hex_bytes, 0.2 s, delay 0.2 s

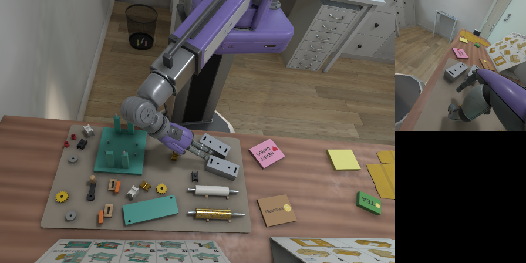R 70 709 456, 5 97 25, 98 0 -20, 72, tips 20 23 122, 21 72 123, 4 150 97, -18 141 93, -17 29 64. Base. Camera 766, 14 81 58, 98 -18 0

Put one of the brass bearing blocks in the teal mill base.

7857F186D8048037EE38F800800800800800800800800800800800800800800800800800800
